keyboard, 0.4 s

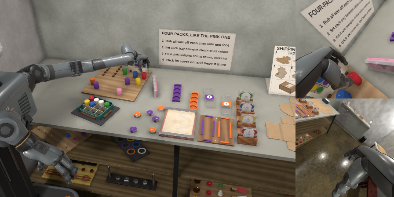R -324 743 635, 0 100 0, 98 0 -19, 96, tips 17 -13 122, 29 106 123, 6 107 125, -18 107 121. L -52 990 1745, 11 99 9, -65 14 -75, 26, tips 17 -17 124, 26 -76 126, 6 -44 74, -13 -41 66. Base. Camera 1883, -2 58 81, 100 3 0

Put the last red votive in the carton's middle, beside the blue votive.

R> f2 L> f3
